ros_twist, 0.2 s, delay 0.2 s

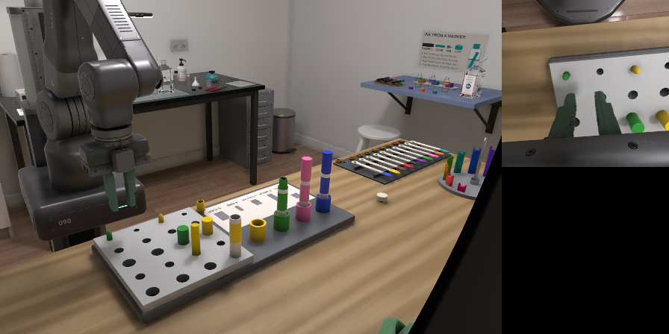R 381 8 113, 0 1 -100, -6 100 1, 22. Camera 1061 -174 464, -75 53 -39, 57 82 1

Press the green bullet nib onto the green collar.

twist: {linear: {x: -0.007, y: -0.022, z: -0.120}, angular: {x: 0.00, y: 0.00, z: 0.00}}
gripper: {position: 0.022}
